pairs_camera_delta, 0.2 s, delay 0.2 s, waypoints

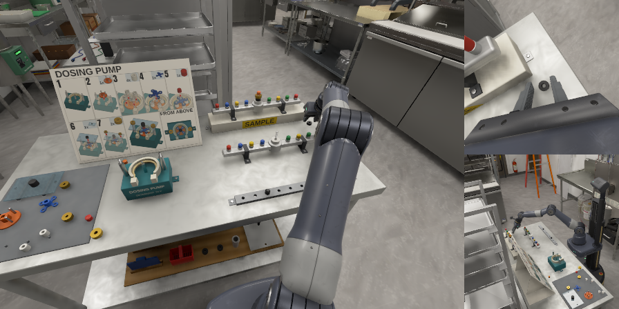R 351 -160 916, 0 22 98, 100 2 0, 36. Base. Camera 543, 0 -73 -69

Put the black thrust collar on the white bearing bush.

position x=+0 y=+8 z=+8 rotation rx=+0.2 ry=-0.1 rz=-0.4 | base forward=+0 left=+0 turn_left=+0.0
